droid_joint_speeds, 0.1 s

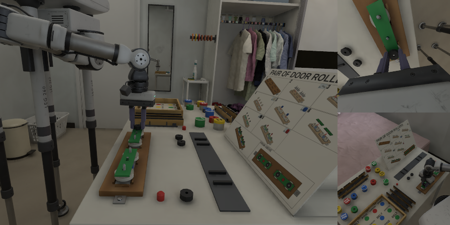R joints 97 102 -95 133 -84 78 116, 541 -177 55, 0 0 -100, -99 -16 0, 25. Torso joints 556. Base. Camera 792 -794 274, -22 94 -25, 97 23 4

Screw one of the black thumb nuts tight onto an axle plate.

[0.00, 0.01, 0.00, 0.00, 0.01, 0.01, 0.02, 0.63, 0.000, 0.000, 0.000, 0.00]
